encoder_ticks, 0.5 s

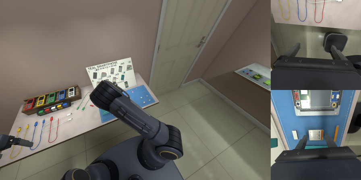R joints -49 71 -48 84 36 50 83, 510 -26 38, 0 0 -100, -100 -7 0, 62. L joints 31 4 -5 101 -18 63 -30, 324 470 225, 0 0 -100, 0 -100 0, 110. Torso joints 528. Base. Head -24 50. Camera 43 -29 736, 59 -26 -76, -40 -92 0
1495,2853,1500,3008,2453,2612,2992,62,2404,2096,1988,3201,1849,2768,1706,110,528,0,0,2048,1778,2615

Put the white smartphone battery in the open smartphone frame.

1494,2864,1499,3007,2469,2608,3035,62,2404,2096,1988,3201,1849,2768,1705,110,528,0,0,2048,1778,2615
